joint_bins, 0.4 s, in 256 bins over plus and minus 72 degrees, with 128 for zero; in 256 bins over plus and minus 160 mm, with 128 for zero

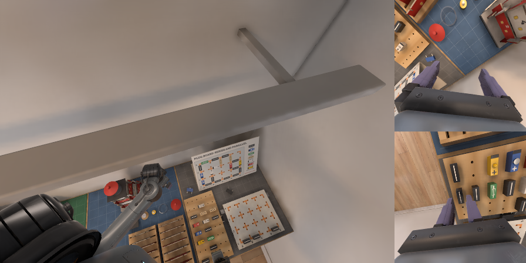R joints -31 30 -42 104 4 -63 86, 99 -160 70, 0 0 -100, 64 77 0, 30. L joints -30 0 -3 118 42 -88 -40, 240 280 188, 0 0 -100, 0 100 0, 94. Torso joints 786. Base. Camera 216 35 1020, 42 26 -87, 54 -84 0

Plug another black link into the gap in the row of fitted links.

129 127 128 126 128 129 128 81 128 128 128 128 128 128 128 255 128 128 128 128
